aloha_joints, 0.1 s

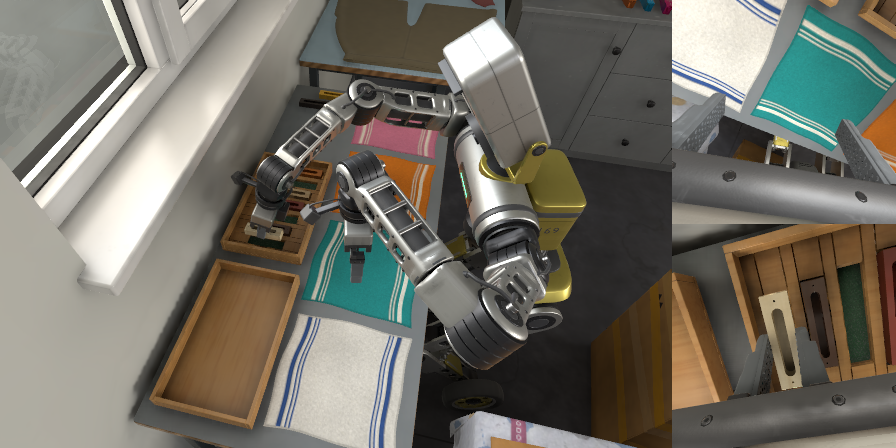R joints 105 -1 -106 56 -83 81 69, 573 14 69, 25 -6 -97, -23 -97 1, 24. L joints 141 45 -109 107 -52 98 -121, 358 188 225, 0 0 -100, 0 -100 0, 110. Torso joints 239. Base. Camera 393 681 931, 0 -62 -78, -100 0 0
[2.453, 0.791, -1.898, 1.868, -0.906, 1.714, -2.119, 1.00, 1.833, -0.023, -1.842, 0.972, -1.441, 1.406, 1.203, 0.22, 0.239, 0.000, 0.000, 0.000]

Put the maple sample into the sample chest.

[2.453, 0.793, -1.898, 1.869, -0.906, 1.714, -2.119, 1.00, 1.804, -0.024, -1.857, 0.982, -1.461, 1.373, 1.219, 0.00, 0.239, 0.000, 0.000, 0.000]
